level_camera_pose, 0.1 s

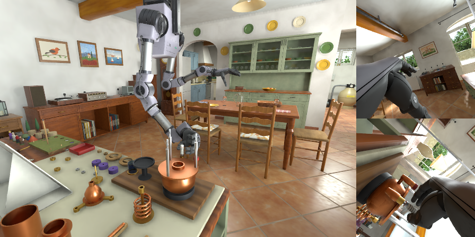R 19 310 685, -52 -2 -85, 85 6 -52, 26, tips 15 25 125, 22 67 126, 5 66 126, -12 41 62, -27 39 56. L 397 41 1300, 56 71 -43, -76 65 8, 96, tips 15 12 123, 26 -105 124, 5 -106 125, -16 -106 122, -40 -102 103. Base. Camera 467, 0 25 97, 100 1 0
R505577421448498415585506448026t500500500i500500500m500500500r500500500l500500500 L599510575556571457424565508096t500500500i500500500m500500500r500500500l500500500 B500500500

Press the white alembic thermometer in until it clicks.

R505577422448498415585506448025m500501500r500499504l500500502
